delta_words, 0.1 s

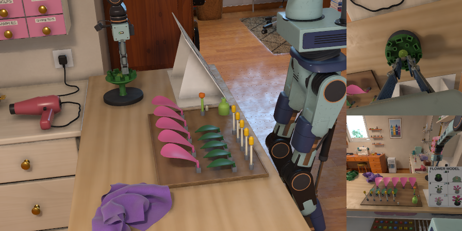R -231 619 1782, 0 100 0, -18 0 98, 21. Base. Camera 1527, -3 42 90, 100 7 0

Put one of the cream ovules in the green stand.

R left 1 away 2 tipaway 0 B500500500
